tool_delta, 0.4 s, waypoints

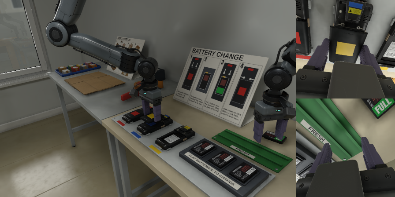R 365 429 612, -1 100 0, 99 1 12, 64. L -17 432 821, 0 100 0, 58 0 -82, 66. Base. Camera 489, -3 40 92, 100 8 0

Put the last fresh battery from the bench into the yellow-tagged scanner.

R552567503500500440500 L500500500500500500490 B500500500
